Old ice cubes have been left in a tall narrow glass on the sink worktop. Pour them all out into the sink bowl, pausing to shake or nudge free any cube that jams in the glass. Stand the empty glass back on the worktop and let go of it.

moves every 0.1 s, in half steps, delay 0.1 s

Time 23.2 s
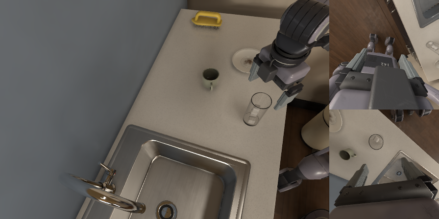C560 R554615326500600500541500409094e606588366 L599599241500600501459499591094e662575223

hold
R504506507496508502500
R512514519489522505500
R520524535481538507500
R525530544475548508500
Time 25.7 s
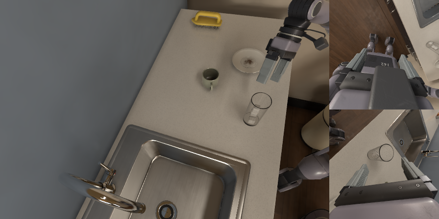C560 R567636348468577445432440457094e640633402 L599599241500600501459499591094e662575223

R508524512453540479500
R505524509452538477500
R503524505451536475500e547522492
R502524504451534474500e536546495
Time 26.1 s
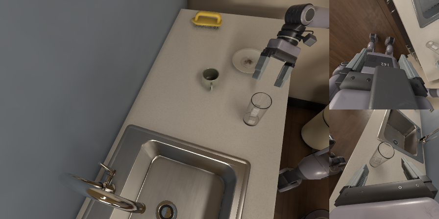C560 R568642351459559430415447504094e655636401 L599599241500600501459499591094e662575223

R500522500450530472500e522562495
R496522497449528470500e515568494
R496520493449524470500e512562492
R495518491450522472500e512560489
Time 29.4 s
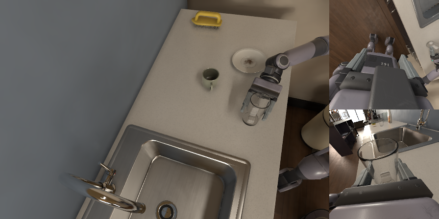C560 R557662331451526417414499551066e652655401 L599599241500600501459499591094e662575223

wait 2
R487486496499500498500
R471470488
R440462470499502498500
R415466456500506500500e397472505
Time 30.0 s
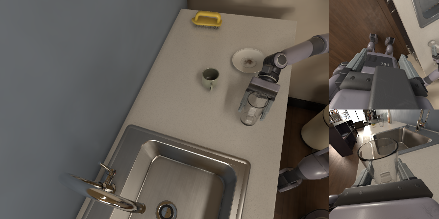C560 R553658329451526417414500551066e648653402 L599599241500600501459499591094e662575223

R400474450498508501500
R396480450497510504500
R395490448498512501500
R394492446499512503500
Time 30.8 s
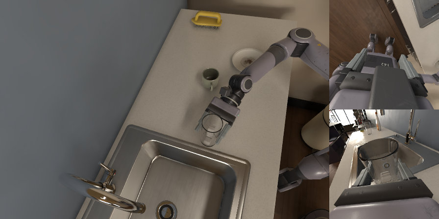C560 R511653308441524423420495560066e605642394 L599599241500600501459499591094e662575223

R399502453523502531500
R402504453527500536500
R403504455531498538500
R406508456534498541500e434510424
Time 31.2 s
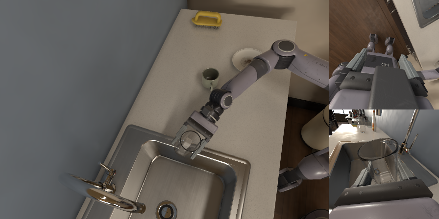C560 R491654297435522427424468557066e587642381 L599599241500600501459499591094e662575223

R412506460537496542500
R420506462539494541500
R433506469536494535500
R451506478529496530500
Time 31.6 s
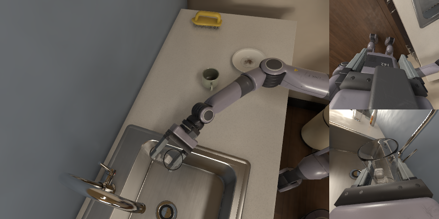C560 R473656288432522430436436542066e575646365 L599599241500600501459499591094e662575223

R473500491516498519500
R490498498
hold
hold
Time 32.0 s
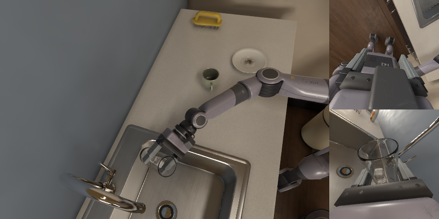C560 R468657286430521431443426535066e571649357 L599599241500600501459499591094e662575223

hold
hold
hold
R501496502
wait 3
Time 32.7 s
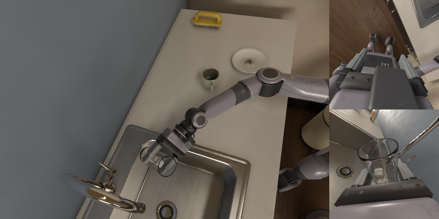C560 R468657286430521431443426535066e571649357 L599599241500600501459499591094e662575223

R500496500514496515500
R502496499531492529500
R502496499537490537500
R502498499537488537500
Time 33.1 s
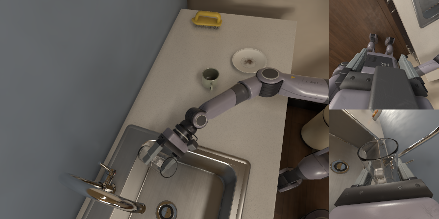C560 R468656286430521432453415522066e571649357 L599599241500600501459499591094e662575223

R500500500538488535500
R502498499538488535500
R502498499536488535500
R500498500536488535500e499502498
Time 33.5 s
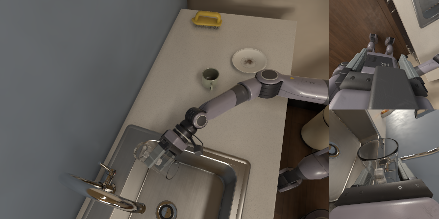C560 R468656286430521432473404498066e571651356 L599599241500600501459499591094e662575223

R500498500538490535500
R501496502539490536500
R501498502537488537500
R500500500536488535500
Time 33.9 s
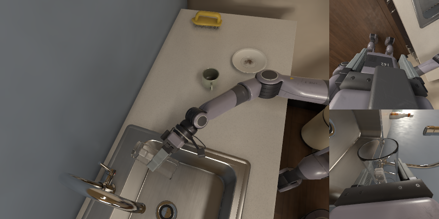C560 R468656286430521432502405468066e571651356 L599599241500600501459499591094e662575223

R500500500536488535500
R500498500537490537500
R500498500536490535500
R502498499538490535500
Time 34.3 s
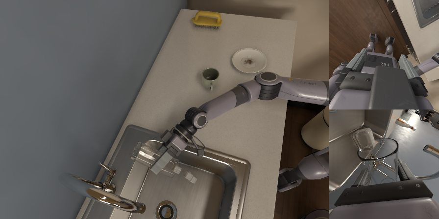C560 R468656286430520432529420447066e571654356 L599599241500600501459499591094e662575223

R500498500533490530500
R500498500527492527500
R500500500514494515500
R502498499505498506500
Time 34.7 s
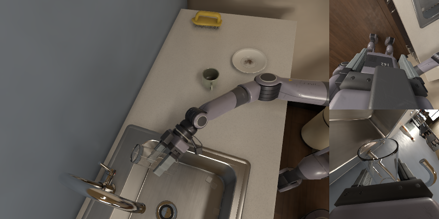C560 R468656286430521432547441434066e571654355 L599599241500600501459499591094e662575223

hold
hold
hold
hold
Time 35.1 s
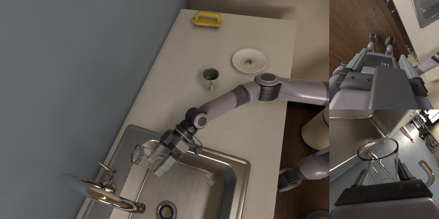C560 R468656286430521432548442434066e571655355 L599599241500600501459499591094e662575223

hold
hold
R506496504486504487500e504490512
R515496508470508473500
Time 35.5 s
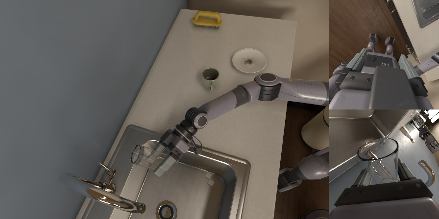C560 R469656286430521432547441434066e571655355 L599599241500600501459499591094e662575223

R525492514457512459500
R533494517448512450500
R542492521445514445500
R548494523444514443500e527476553
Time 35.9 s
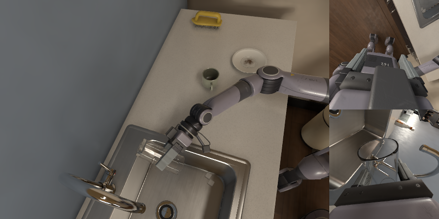C560 R474655289431521431519413455066e574652362 L599599241500600501459499591094e662575223

R553490525445514445500
R558490529444512443500
R566492532446512442500
R569492534449512443500
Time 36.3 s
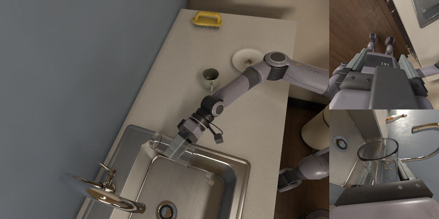C560 R485654295433522429477403492066e581648373 L599599241500600501459499591094e662575223

R577490537449510443500
R584492540451510444500
R590494544454508445500
R593494545456508444500
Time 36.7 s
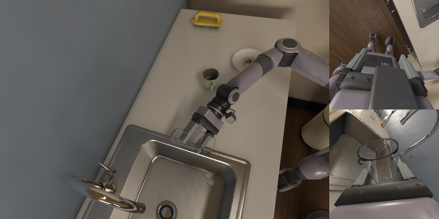C560 R502653303437523426441424527066e592645386 L599599241500600501459499591094e662575223

R596496547457506446500
R602496549459506447500
R605498552465504448500
R608502553468504451500e609492537
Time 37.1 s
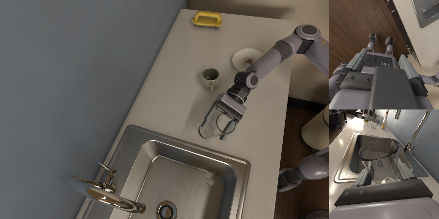C560 R522653313442524422420463547066e610642397 L599599241500600501459499591094e662575223

R609508555470502455500e616502529
R610510554476500461500e618516520
R602516549487498475500e611532506
R587522543495496491500e597542497
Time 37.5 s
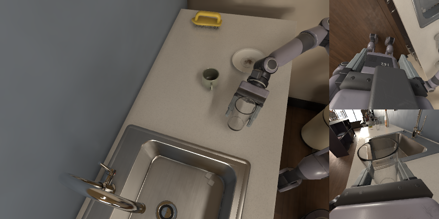C560 R542655323448525418415495553066e634642403 L599599241500600501459499591094e662575223

R564526533499496498500e573530494
R543526523e553520493
R524524512e529518494
R510516506e512516496
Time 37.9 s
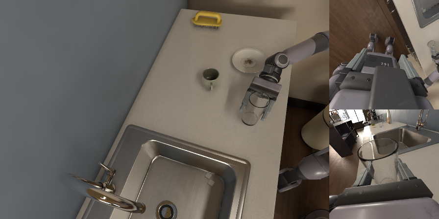C560 R556660330450525417414500551066e650648402 L599599241500600501459499591094e662575223

R504510503
R501504502
hold
hold
R500502500501500497528
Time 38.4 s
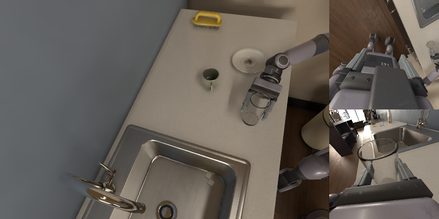C560 R557662331451525417414499551066e652650402 L599599241500600501459499591094e662575223

hold
R500502500500500500500
hold
hold
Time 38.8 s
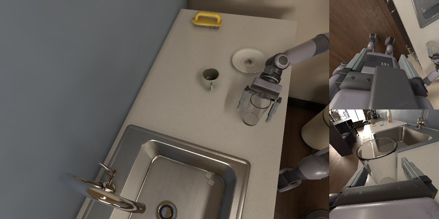C560 R557662331451526417414500551094e652650402 L599599241500600501459499591094e662575223

R500500500
R505496511
R517488529
R528472551
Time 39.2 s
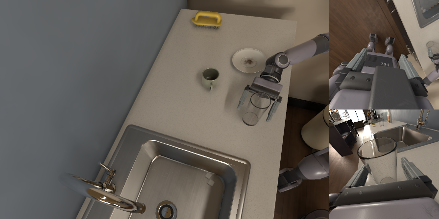C560 R557662331451526417414500551094e653650401 L599599241500600501459499591094e662575223

R537456564e551520485
R539440568e539528484
R536430562e520538487
R530430550e498542492
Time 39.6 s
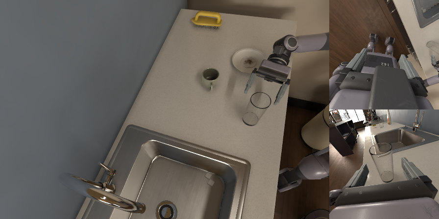C560 R564654344450526417414499551094e662654399 L599599241500600501459499591094e662575223

R522438538e487532497
R513456525e487518500
R505478511e489506501
hold
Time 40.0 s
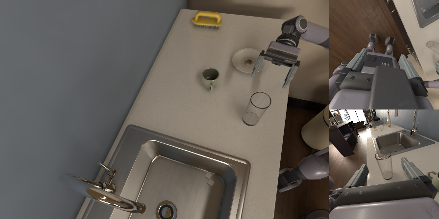C560 R570641352451526417414499551094e661660398 L599599241500600501459499591094e662575223

hold
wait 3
R499502498
hold
hold
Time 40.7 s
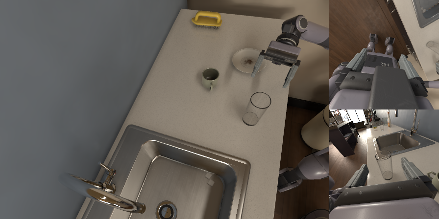C560 R569641352451526417414499551094e661660398 L599599241500600501459499591094e662575223

hold
hold
hold
hold
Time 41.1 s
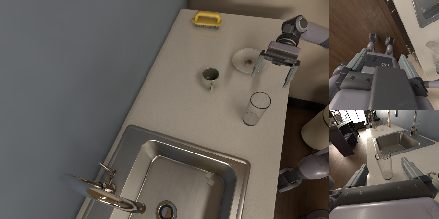C560 R569641352451526417414499551094e661660398 L599599241500600501459499591094e662575223

hold
hold
hold
hold
